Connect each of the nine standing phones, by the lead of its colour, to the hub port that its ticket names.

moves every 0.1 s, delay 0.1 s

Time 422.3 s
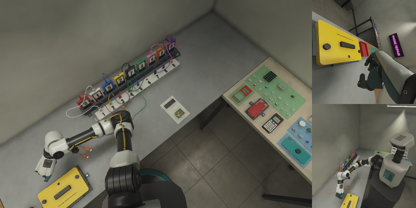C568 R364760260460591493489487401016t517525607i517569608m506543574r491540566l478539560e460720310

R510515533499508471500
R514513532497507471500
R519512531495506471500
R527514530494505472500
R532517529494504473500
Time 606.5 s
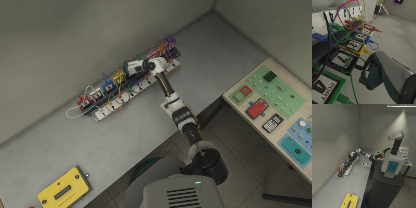C568 R459740408445542572422505437000t518534606i519555608m506543574r490540566l479539560e535725318

Rt500505499i500497498m500500498r500500498l500500498
Rt501508498i501496497m500500497r500500497l501500497
Rt501506497i501495497m500500497r500500497
Rt501505498i501496498m500500497r500500497l501501497
Rm500500497r500500497
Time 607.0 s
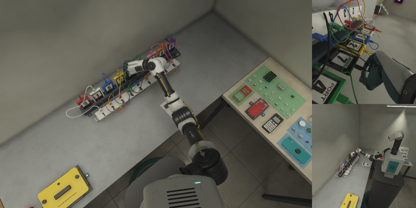C568 R459740408445542572422505437000t518536605i519553607m506543571r490540563l479539557e534725318

R500498498500500501500i501495498m500500497r500500497l500500498
R501498499499500504500t500505498m500500497r500500497l500500498
R502499499498500505500m500500497l500500498
R502500499m500500497r500501497l500501498
R500502499t501506497i501494497m500500497l500501498
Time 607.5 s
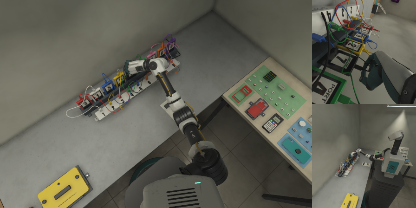C568 R459739408443541571422500437000t518537606i520552607m506544566r490540559l479540554e536725318

R500505498r500501498l500501498
R500507498
R500510498m500501499r500501499l500501499
R501512499
R501514499
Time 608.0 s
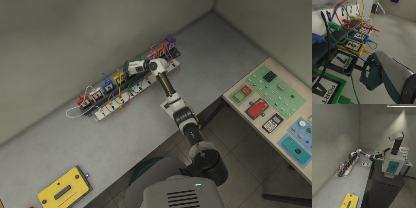C568 R459740408442540571422500437000t517537605i520552607m506544564r490541557l478541551e536725318

R501515499m500501499r499501499
R501516499
hold
R501516500499500498500
hold
R501516499
hold
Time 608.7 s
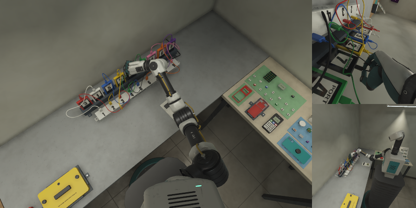C568 R459740408442540572422500437000t517537605i520553607m506545563r490542556l478542551e536725318

R501515499t501505498r500501500
R500507499500500499500t501502500i500498499m500499503r500500501l500499501
R499500499t501496502i499506500m500498507r500499503l501497503
R499499499500500500500t501492502i498512500m500499507r500498508l501498507
Rt501491502i498512500m500499508r500499505
R499497497t500494501i498510501m500500506l500500505
